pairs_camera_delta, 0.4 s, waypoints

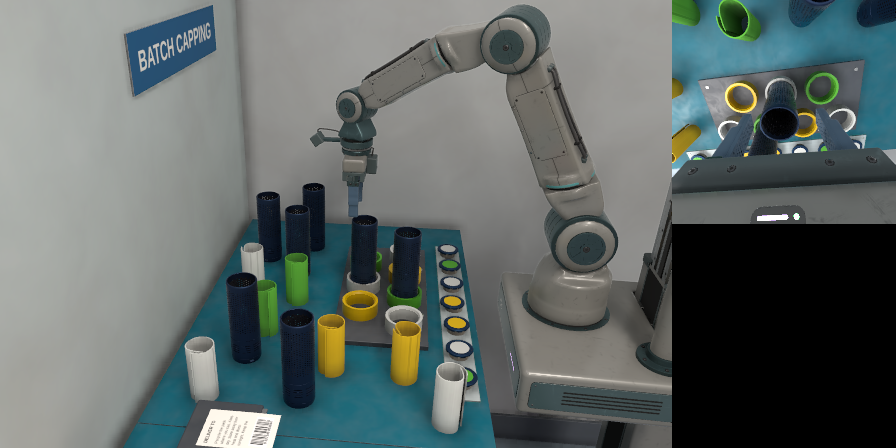R 44 -46 1337, 0 90 43, 14 -42 89, 76. Base. Camera 756, 0 -90 -43

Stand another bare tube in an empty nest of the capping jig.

position x=-134 y=-22 z=+68 rotation rx=-0.2 ry=+0.0 rz=+0.0 | base forward=+0 left=+0 turn_left=+0.0
